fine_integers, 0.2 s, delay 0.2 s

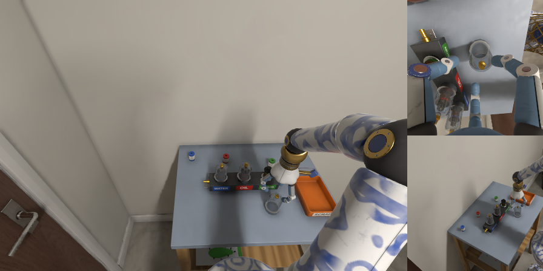R 438 -142 111, 0 0 -100, -77 64 0, 62, tips 0 -39 146, 34 19 146, -34 19 146. Base. Camera 24 149 749, 76 -2 -65, -3 -100 0
43759,-14154,11149,13352,-28430,-37,6163,0,-3892,14611,3365,1926,14644,-3355,1940,14628,0,0,0

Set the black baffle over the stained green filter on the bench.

51886,-14232,14418,14159,-28058,-139,6125,0,-3923,14607,3379,1921,14637,-3349,1975,14621,1,-4,-4
